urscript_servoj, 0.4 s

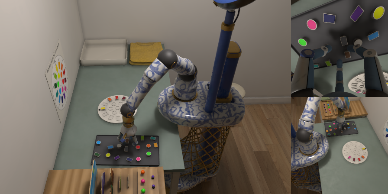R joints -57 42 -22 108 26 35 68, 406 284 64, 0 0 -100, 65 -76 0, 47, tips 0 -31 147, 27 16 146, -27 16 146. Torso joints 575. Base. Camera 347 1234 1262, -3 -74 -67, -100 4 0
servoj([-0.9890, 0.7357, -0.3813, 1.8847, 0.4526, 0.6029, 1.1828])
rq_move(171)
set_thumb([0.000, -0.031, 0.147])
set_index([0.027, 0.016, 0.146])
set_middle([-0.027, 0.016, 0.146])
set_torso([0.575])
set_base([0.000, 0.000, 0.0000])

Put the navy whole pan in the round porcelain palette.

servoj([-1.0844, 0.8595, -0.3951, 1.6927, 0.4906, 0.6818, 1.3950])
rq_move(172)
